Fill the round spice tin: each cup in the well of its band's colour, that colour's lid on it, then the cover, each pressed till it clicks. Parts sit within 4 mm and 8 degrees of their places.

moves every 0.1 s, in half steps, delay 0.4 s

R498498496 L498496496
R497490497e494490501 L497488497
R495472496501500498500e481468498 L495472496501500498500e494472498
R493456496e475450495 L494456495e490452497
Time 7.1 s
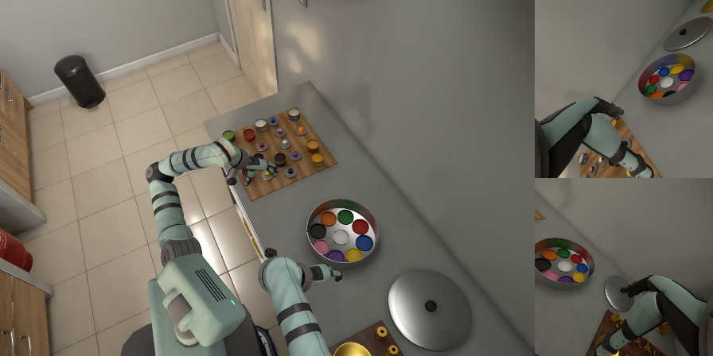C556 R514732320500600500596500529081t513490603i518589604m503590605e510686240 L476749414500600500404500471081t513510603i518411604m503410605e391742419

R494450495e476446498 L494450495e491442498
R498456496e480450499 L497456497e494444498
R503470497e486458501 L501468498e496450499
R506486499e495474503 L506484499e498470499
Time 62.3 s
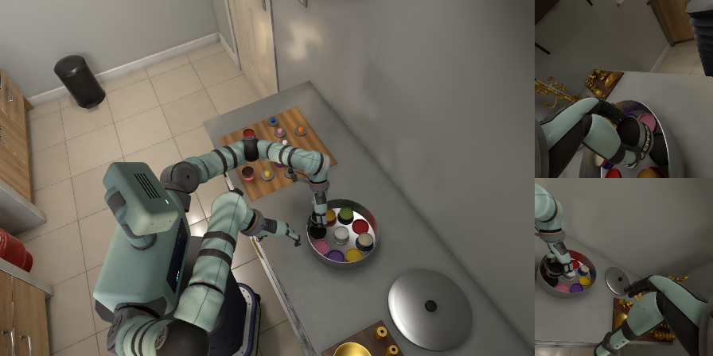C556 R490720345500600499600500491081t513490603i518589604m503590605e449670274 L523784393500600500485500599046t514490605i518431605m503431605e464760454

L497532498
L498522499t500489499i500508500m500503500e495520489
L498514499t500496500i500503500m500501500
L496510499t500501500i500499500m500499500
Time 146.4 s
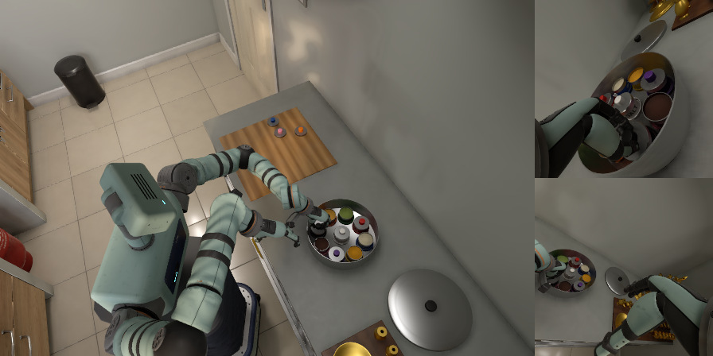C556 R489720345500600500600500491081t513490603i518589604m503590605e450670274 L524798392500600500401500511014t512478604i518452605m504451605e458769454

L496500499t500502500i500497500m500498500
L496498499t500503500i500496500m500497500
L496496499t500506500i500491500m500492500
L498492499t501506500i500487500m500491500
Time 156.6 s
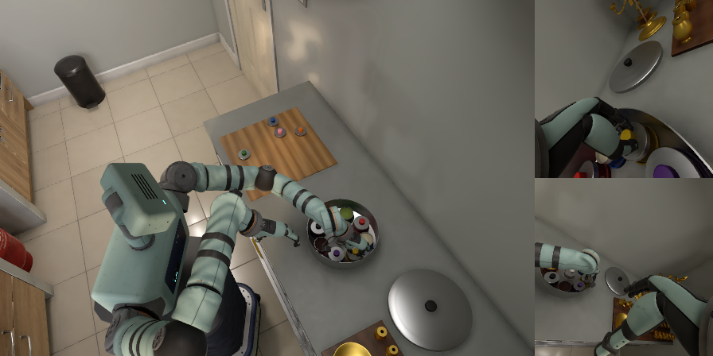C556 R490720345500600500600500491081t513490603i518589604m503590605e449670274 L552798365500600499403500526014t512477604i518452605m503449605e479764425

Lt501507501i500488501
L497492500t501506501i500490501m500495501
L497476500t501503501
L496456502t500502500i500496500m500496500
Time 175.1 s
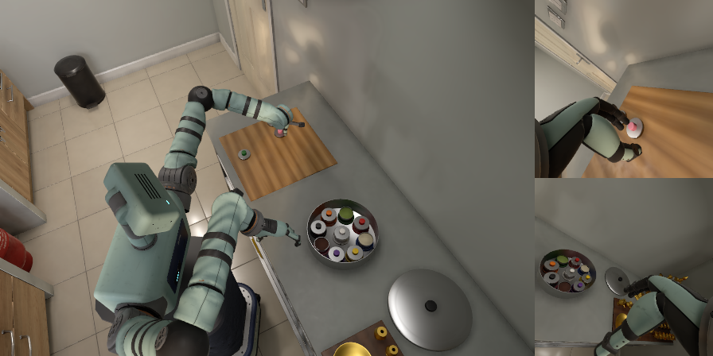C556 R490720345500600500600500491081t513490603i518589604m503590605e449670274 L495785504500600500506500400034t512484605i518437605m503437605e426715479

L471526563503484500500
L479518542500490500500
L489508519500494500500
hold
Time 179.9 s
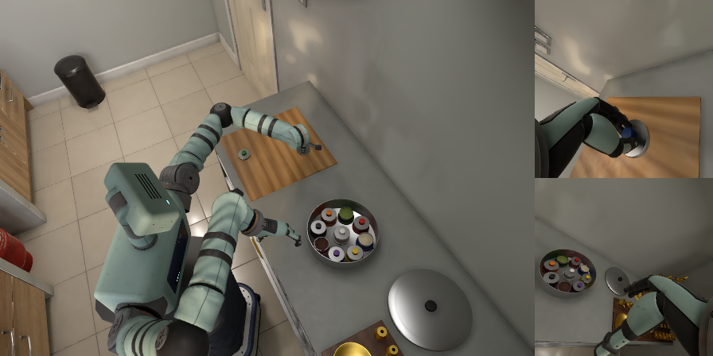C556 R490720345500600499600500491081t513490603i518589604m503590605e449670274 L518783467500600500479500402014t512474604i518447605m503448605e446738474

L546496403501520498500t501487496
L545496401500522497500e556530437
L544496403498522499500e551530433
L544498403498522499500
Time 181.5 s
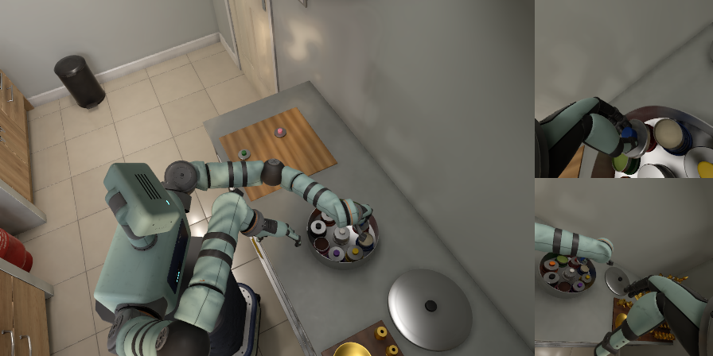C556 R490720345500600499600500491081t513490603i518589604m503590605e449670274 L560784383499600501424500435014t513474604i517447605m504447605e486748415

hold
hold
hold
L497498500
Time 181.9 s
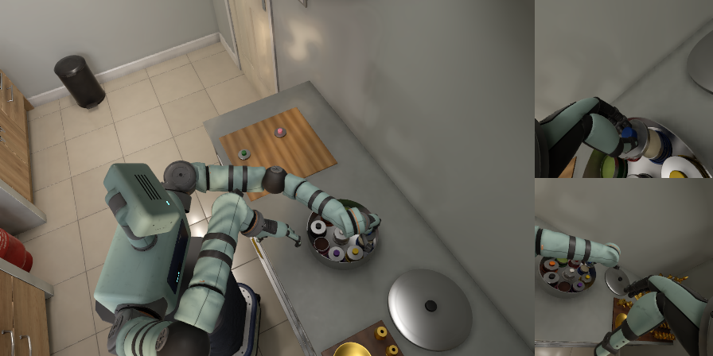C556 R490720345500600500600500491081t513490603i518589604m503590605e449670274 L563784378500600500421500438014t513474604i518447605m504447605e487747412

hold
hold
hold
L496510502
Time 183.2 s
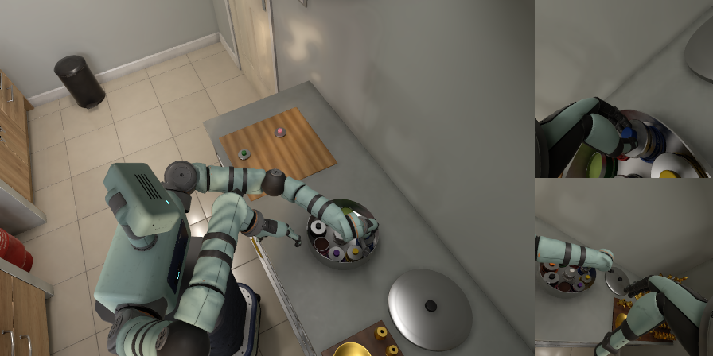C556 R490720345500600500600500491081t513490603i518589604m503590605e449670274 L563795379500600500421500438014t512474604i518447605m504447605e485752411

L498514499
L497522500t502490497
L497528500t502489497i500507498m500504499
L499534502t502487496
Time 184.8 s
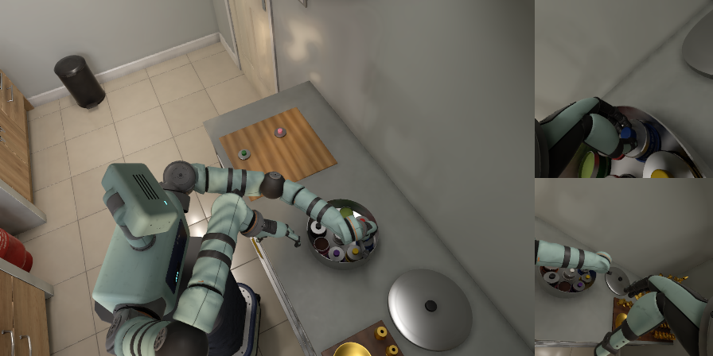C556 R490720345500600500600500491081t513490603i518589604m503590605e449670274 L563798378500600500421500438015t512474604i518447605m503446605e485753410

L496476499t501504500e504484501
L495456504t501504500m500497500
L486440519500496500500t501504501i500497501m500496501
L476432540500490500500
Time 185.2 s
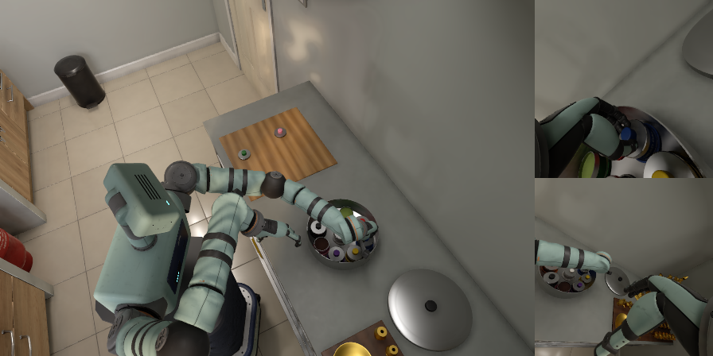C556 R490720345500600500600500491081t513490603i518589604m503590605e449670274 L563798379500600500421500438023t512478604i518442605m503442605e485753411

L463450567500484500500
L452476589500480500500t500501500
L449492597500478500500
L448496598502476501500e469504579
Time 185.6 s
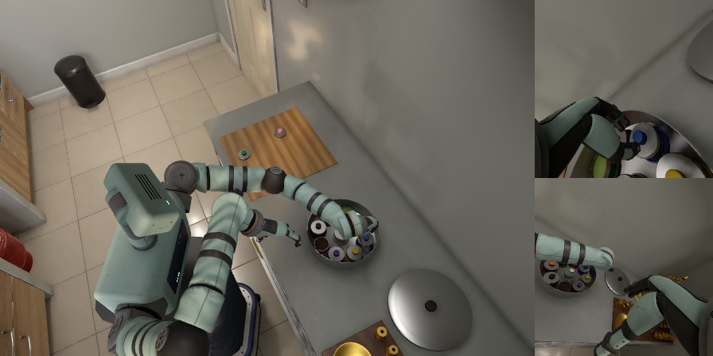C556 R490720345500600500600500491081t513490603i518589604m503590605e449670274 L561786383500600500424500436032t512483604i518438605m503438605e486750417

L448498598500476503500
L446498597500476503500
L446498597502478501500
L448498598502478501500
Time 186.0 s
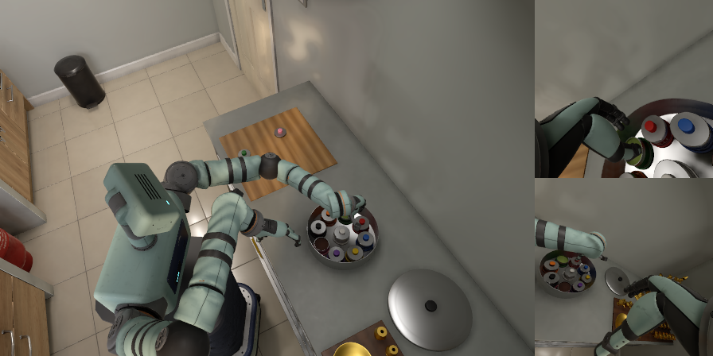C556 R490720345500600500600500491081t513490603i518589604m503590605e449670274 L552783401501600500433501426034t512484604i518438606m503437606e479752436

L448498598500476503500
L446498597500476503500
L448498596500476500500
L448498596500476500500
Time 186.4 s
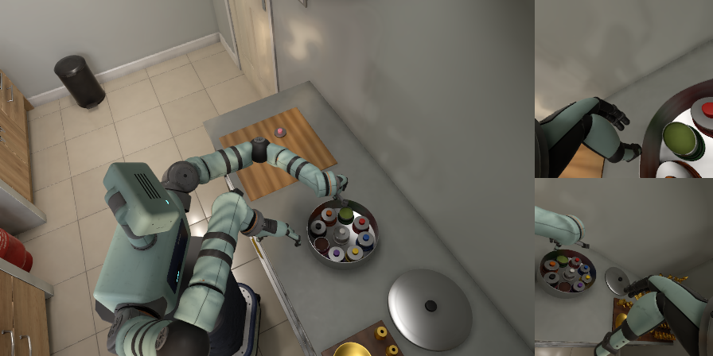C556 R490720345500600500600500491081t513490603i518589604m503590605e449670274 L540783422501600500447501415034t512484604i518438606m503437606e469750453

L449498597500478503500e443480548
L449498597500478503500e442478542
L448496596502478501500e443472538
L448496596502478501500
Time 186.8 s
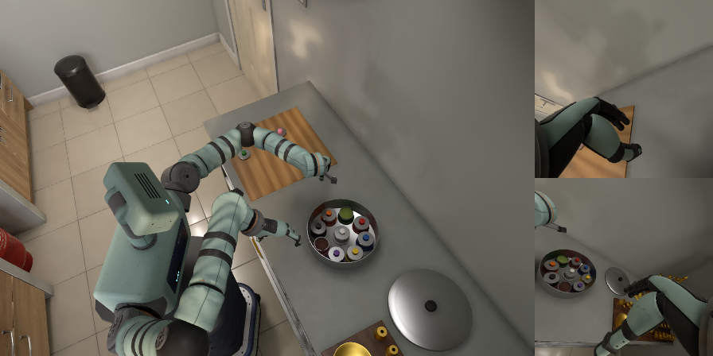C556 R490720345500600500600500491081t513490603i518589604m503590605e449670274 L527783447501600500465500406034t512484604i518438606m503437606e456744467

L449498594500478500500
L448498596500478500500
L448502596502478501500
L449506594503476500500
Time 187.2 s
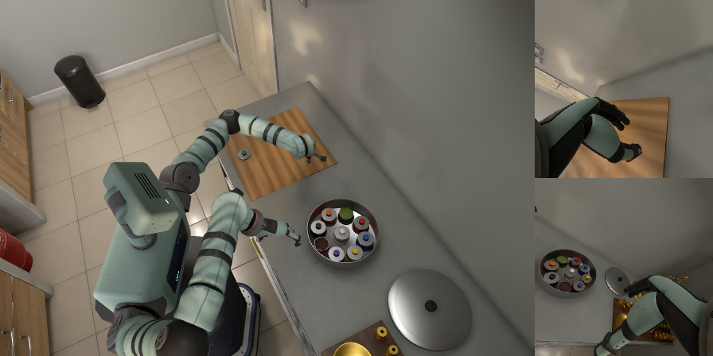C556 R490720345500600500600500491081t513490603i518589604m503590605e449670274 L517783466500600500479500402034t512484604i518438606m503437606e443737476

L450514592501478498500
L451520591500480500500
L452526589502478501500
L454528583502480501500
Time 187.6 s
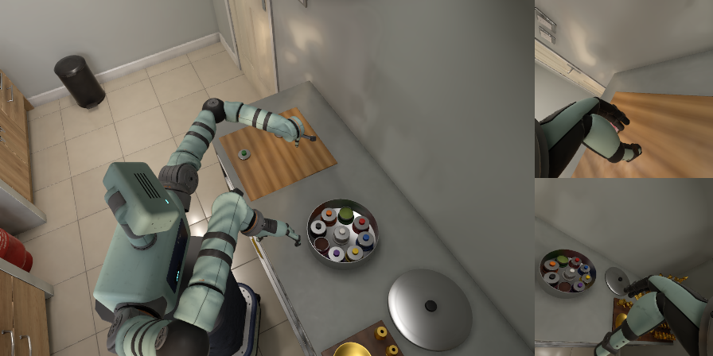C556 R490720345500600500600500491081t513490603i518589604m503590605e449670274 L506785488500600500496500400034t512484604i518438606m503437606e431727480

L463524565500486500500
L474514543501490498500
L485506521503494500500
hold
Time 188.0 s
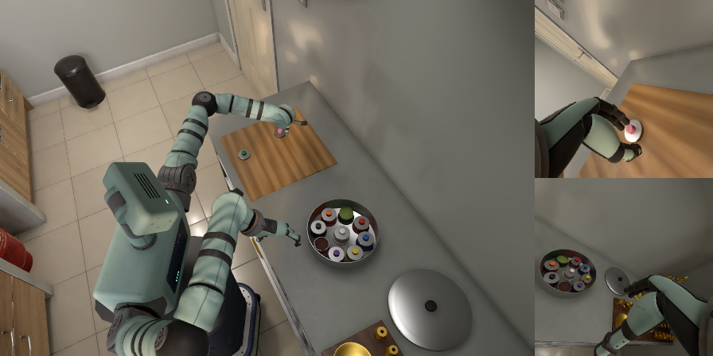C556 R490720345500600500600500491081t513490603i518589604m503590605e449670274 L496790508500600500513500401034t512484604i518438606m503437606e427723480

L497496498
hold
hold
hold
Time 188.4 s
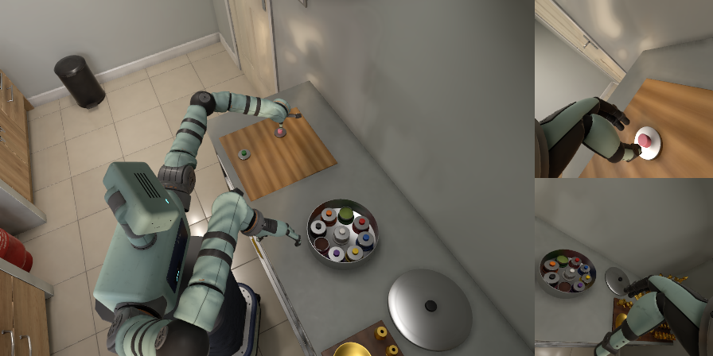C556 R490720345500600499600500491081t513490603i518589604m503590605e449670274 L491794516500600500519500402034t512484604i518438606m503437606e426724481

hold
L498496496
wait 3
L498514499
L500532497t500497500i500503500m500503500
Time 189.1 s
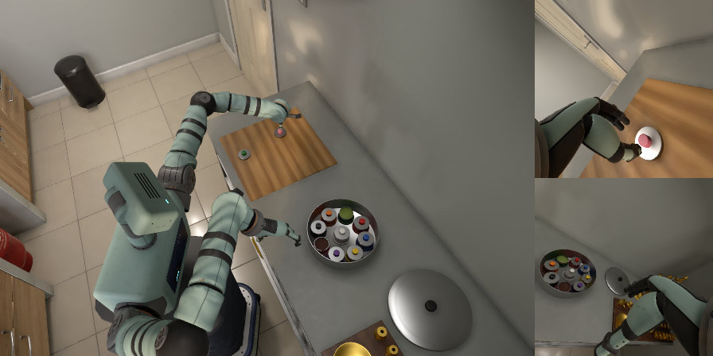C556 R490720345500600499600500491081t513490603i518589604m503590605e449670274 L491794516500600500519500402034t512484604i518438606m503437606e426724481

L500538497t501496499i500503499m501502499
L498538499t500498500i500503500m500503500
L497526498t500496500i500505500m500506500
L497512498500500500500m500505500
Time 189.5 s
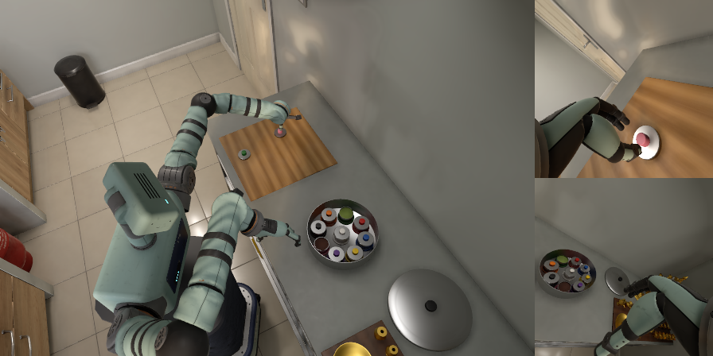C556 R490720345500600500600500491081t513490603i518589604m503590605e449670274 L491798516500600500519500402033t512484604i518438606m503438606e426727481

L497502498t500496500i500505500m500506500
Lt500496500i500505500m500506500
Lt500496500i500505500m500505500
Lt500496500i500506500m500506500
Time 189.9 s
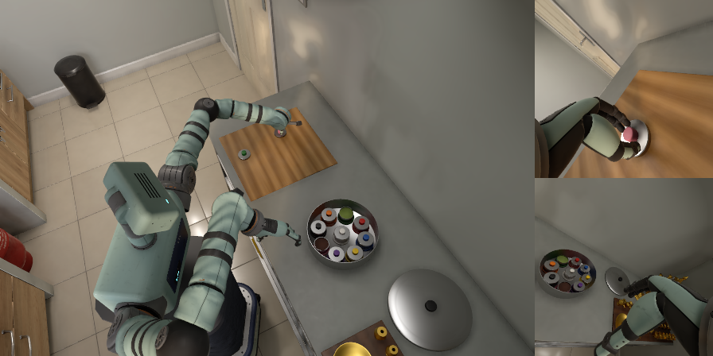C556 R490720345500600499600500491081t513490603i518589604m503590605e449670274 L492804516500600500519500402023t513479604i518443605m503443605e427732481

Lt500499499i500502499m500501499
Lt500493498i500504498m500502498
Lt501487496i499506497m500503498
Lt501486496i499507497
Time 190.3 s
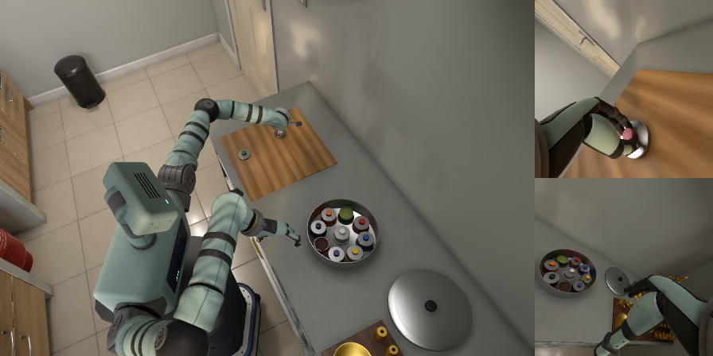C556 R490720345500600499600500491081t513490603i518589604m503590605e449670274 L492805516500600500519500402016t513477605i518448606m503449606e427732481

Li499508498m501504499
hold
Lt500493499i500506499m501503499
Lt500492498
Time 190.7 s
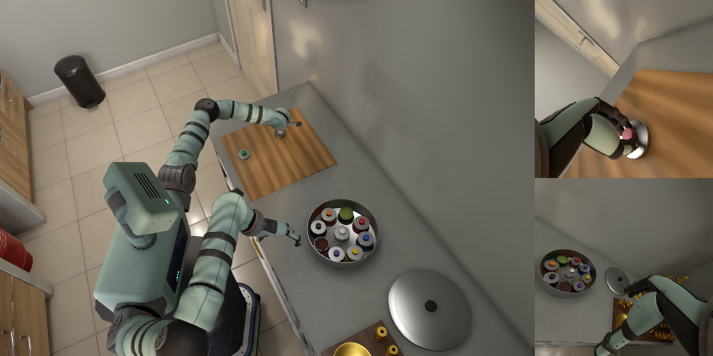C556 R490720345500600499600500491081t513490603i518589604m503590605e449670274 L492805516500600500519500402014t513475604i517449605m503449605e427732481

L498494499
L498480499t501491498i500505498
L498458496
L498432489500502500500
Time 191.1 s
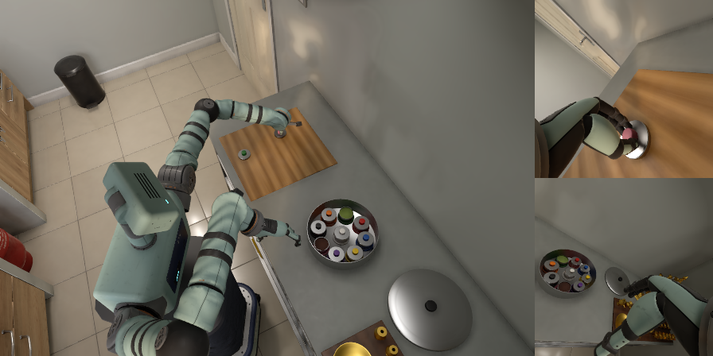C556 R490720345500600499600500491081t513490603i518589604m503590605e449670274 L491805516500600500519500402014t513476604i518449605m504449605e427732481

L502414477500508500500
L508418451500518500500t501490497i499506498m500504498
L513436425500526500500t501489497i499507498
L517460409500530500500t501487496i499508497m500505498
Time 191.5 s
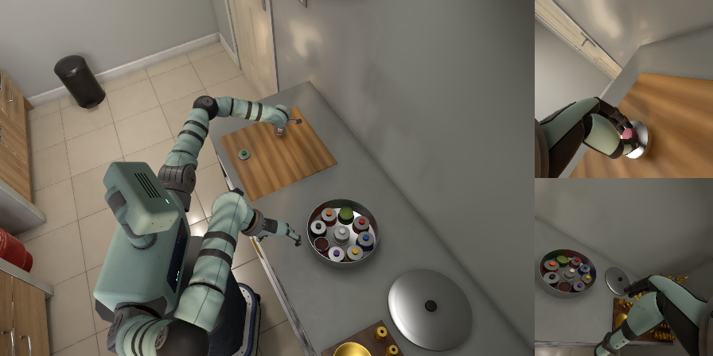C556 R490720345500600499600500491081t513490603i518589604m503590605e449670274 L492797515500600500519500402014t513476604i518449605m504449605e426726481

L520482401497534500500t501488496
L523494398497536500500
L521498397500536500500
L521498397498538499500
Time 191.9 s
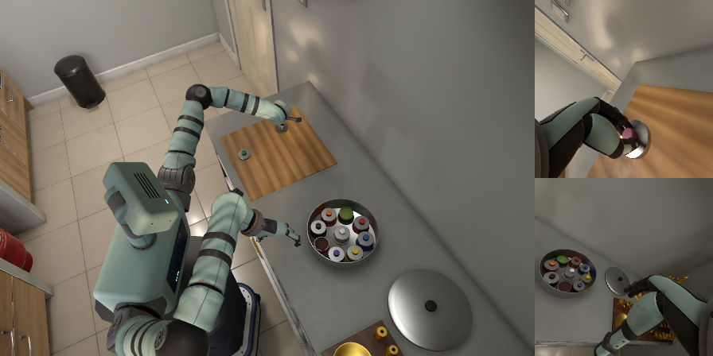C556 R490720345500600499600500491081t513490603i518589604m503590605e449670274 L495783501500600501501501400014t513475604i518449605m504449605e425712478

L521496397498538499500
L522498395500536500500
L522498395497536500500
L521498397497536500500
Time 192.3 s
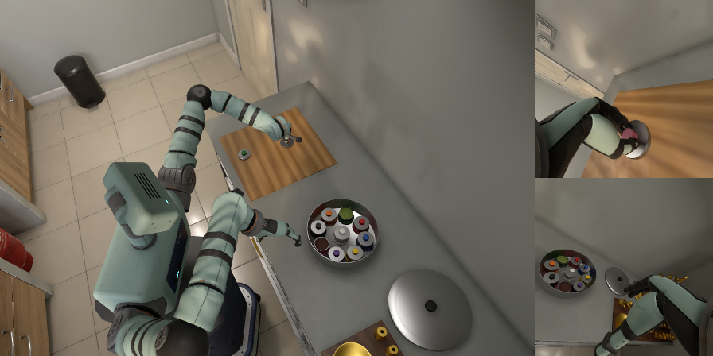C556 R490720345500600499600500491081t513490603i518589604m503590605e449670274 L501783475500600501469501405014t513475604i518449605m504449605e426716479

L521498397500536500500
L521498397500536500500
L521498397498536499500e553564474
L521498397498536499500e555560468
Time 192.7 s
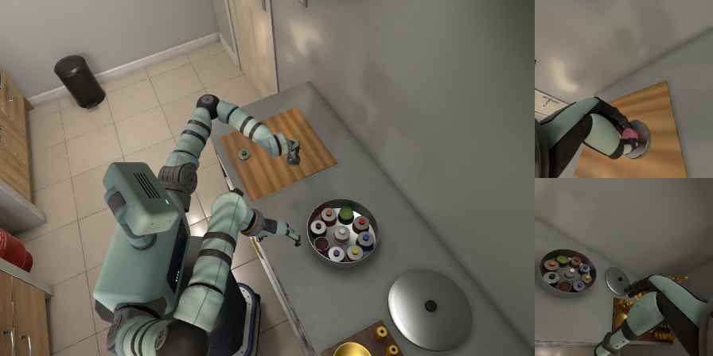C556 R490720345500600499600500491081t513490603i518589604m503590605e449670274 L506783453500600501444500417014t513475604i518449605m504449605e433730479

L520496398498536499500e557548462
L520496398500536500500e556546457
L520498398500536500500
L520498398498536499500
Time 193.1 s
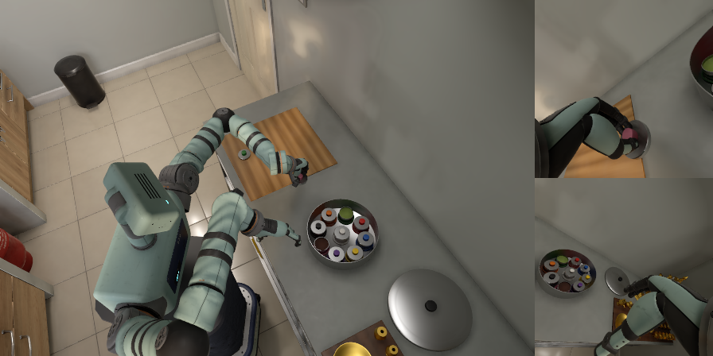C556 R490720345500600499600500491081t513490603i518589604m503590605e449670274 L511784433500600501426500433014t513475604i518449605m504449605e445743474

L518498397497536500500
L521498397497536500500
L520498398498536499500
L517496401500534500500e541530433
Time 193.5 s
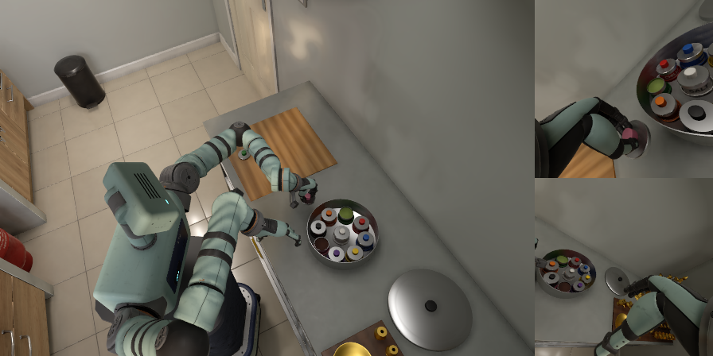C556 R490720345500600499600500491081t513490603i518589604m503590605e449670274 L517784407500600501409500459014t513475604i518449605m504449605e458752463

L518496407500532500500
L514498426498526499500
L509498450498518499500
L503498475498510499500
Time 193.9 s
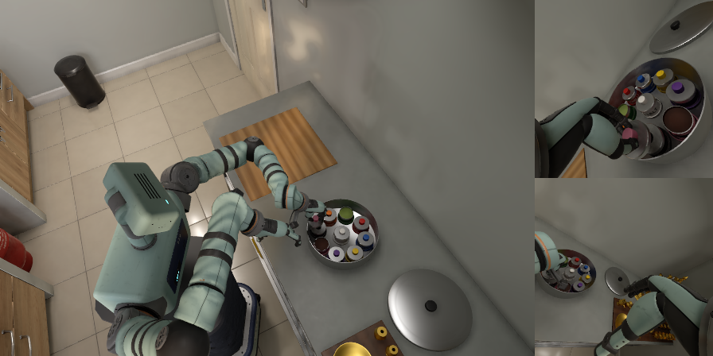C556 R490720345500600499600500491081t513490603i518589604m503590605e449670274 L522784388499600501402500482014t513475604i518449605m504449605e469758449

Lt500492498i500505499m500503499
hold
hold
hold
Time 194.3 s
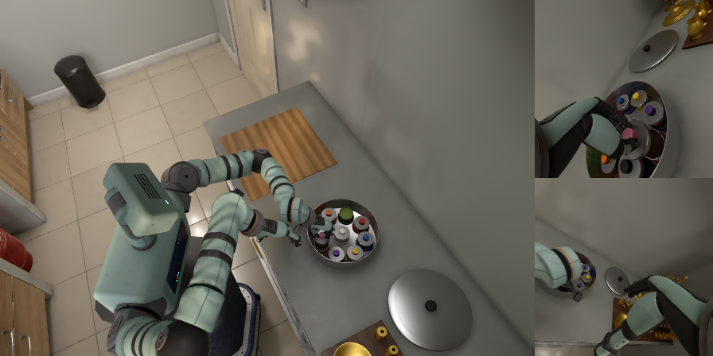C556 R490720345500600500600500491081t513490603i518589604m503590605e449670274 L524784376500600501400500497014t513475604i518449605m504449605e473761441

hold
hold
hold
hold
L499510502
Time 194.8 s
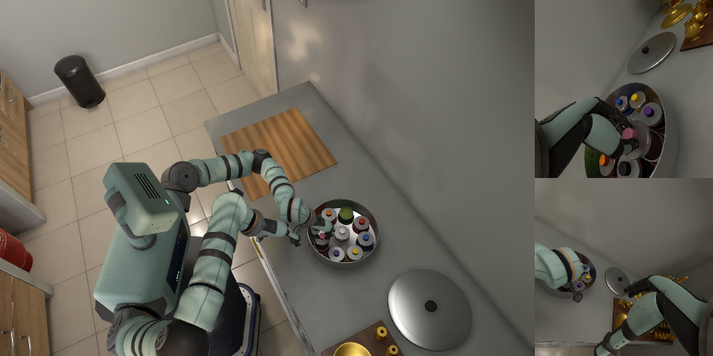C556 R490720345500600500600500491081t513490603i518589604m503590605e449670274 L524784376500600500400500497014t513476604i518449605m503449605e473761441

L499526502
L497538500
L497542500
L498534499
L497520498
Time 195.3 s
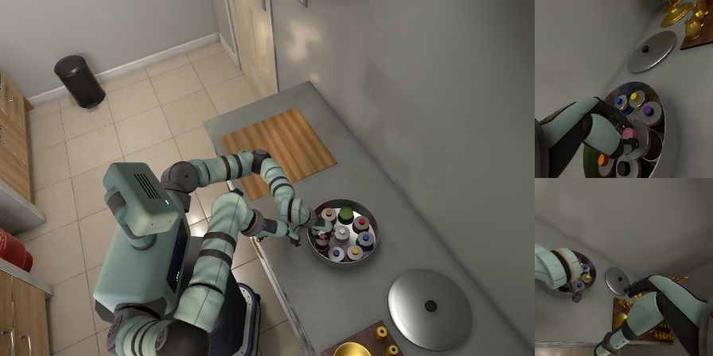C556 R490720345500600500600500491081t513490603i518589604m503590605e449670274 L524788376500600500400500497014t513476604i518449605m503449605e472763442

L497512498
L498508499
L498508499
L497510500
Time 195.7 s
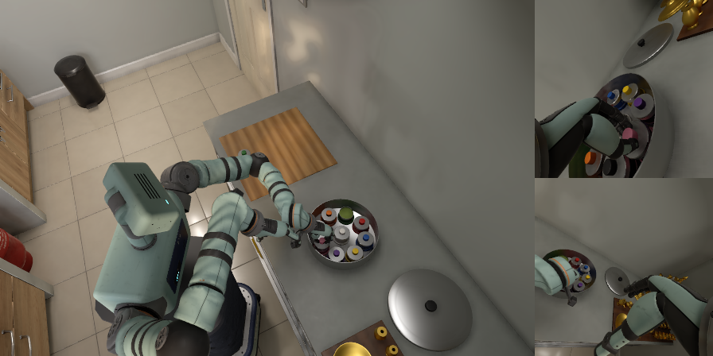C556 R490720345500600500600500491081t513490603i518589604m503590605e449670274 L524796376500600500400500497014t513476604i518449605m503449605e470767442

L497512500
L497518500t501490498i499506498
L497524500t501489497m500504499
L497528500t501488496i499508497m500504498
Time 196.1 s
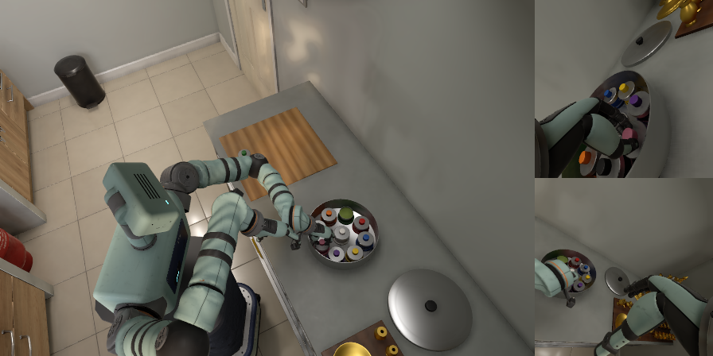C556 R490720345500600500600500491081t513490603i518589604m503590605e449670274 L524797376500600500400500497014t513476604i518449605m503449605e469768442

L499528502
hold
Lt502488497
hold
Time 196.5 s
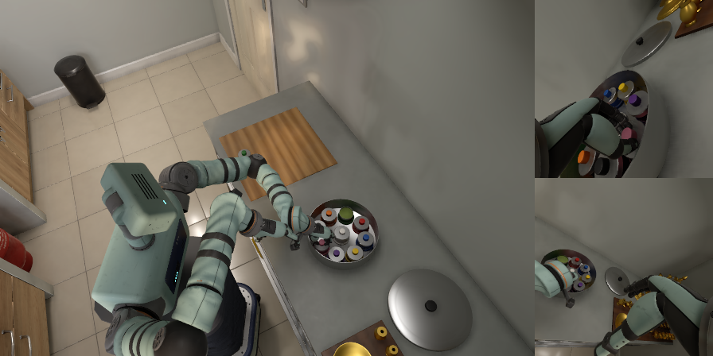C556 R489720345500600500600500491081t513490603i518589604m503590605e449670274 L524798376501600500400501497014t512475604i518449605m503449605e468768442

L499526502t501491498i500506498m500503499
L499518502t500497500i500502500m500501500
L499512502t500501500i500499500m500499500
L499506502i500498500m500498500
L497500500t500502500i500497500m500497500
L496498502t500503500i500496500m500497500
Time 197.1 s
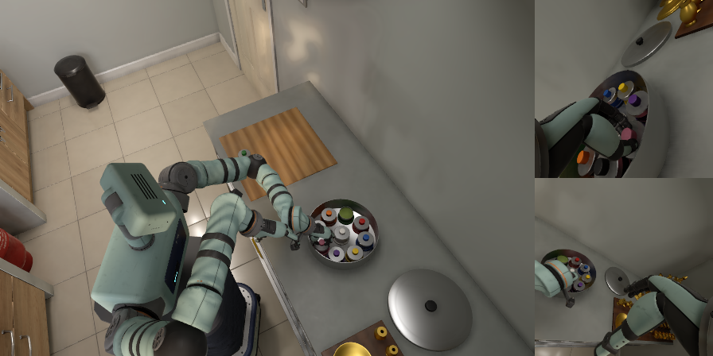C556 R490720345500600500600500491081t513490603i518589604m503590605e449670274 L524798376501600500400501497014t512476603i518449604m503449604e469768441

Lt500504500i500495501m500496500
L497496500t500504500i500495501
L497492500t499504500i500495501
L498478499t500501500
